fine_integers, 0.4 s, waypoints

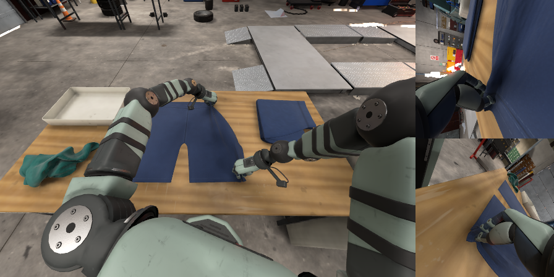R 359 -27 815, -1 0 -100, -33 94 1, 0, tips 12 32 106, 18 44 106, 1 43 106, -11 39 103. L 717 222 816, 41 11 -91, -33 94 -4, 1, tips 13 -29 105, 17 -43 106, 3 -41 106, -10 -38 103. Base. Head 20 55. Camera 121 25 1373, 54 20 -82, 34 -94 0
35926,-2655,81493,5301,-30890,-96,0,1170,3198,10591,1752,4353,10586,109,4289,10625,-1107,3944,10271,71674,22223,81569,-4573,26651,513,90,1291,-2868,10463,1732,-4315,10569,273,-4120,10618,-1048,-3800,10264,0,0,0,3490,9587

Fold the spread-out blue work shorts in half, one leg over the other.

35824,-2427,82416,5288,-30853,-96,0,1765,7217,8316,1559,2107,9379,484,3009,9937,-1041,3898,10254,71731,22364,81689,-4588,26665,543,0,1784,-6433,8524,1586,-2209,9438,481,-2817,9831,-1039,-3763,10249,-15,-8,1,3461,9586
